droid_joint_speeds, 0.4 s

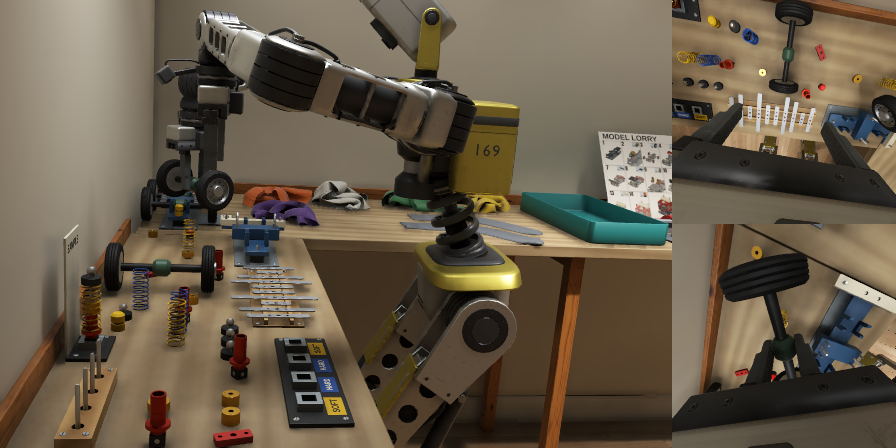R joints 105 37 -107 93 -79 82 -76, 481 -168 143, 1 -1 -100, -77 -63 0, 29. L joints 103 36 -83 104 -76 101 -110, 411 122 235, 0 0 -100, 0 -100 0, 110. Torso joints 372. Base. Camera 291 1311 384, -8 -98 -21, -100 6 7

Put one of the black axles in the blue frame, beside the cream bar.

[0.12, 0.49, -0.03, 0.75, -0.08, 0.02, -1.05, 1.00, 0.00, 0.00, 0.00, 0.00, 0.00, 0.00, 0.00, 0.00, -0.001, 0.000, 0.000, 0.000]
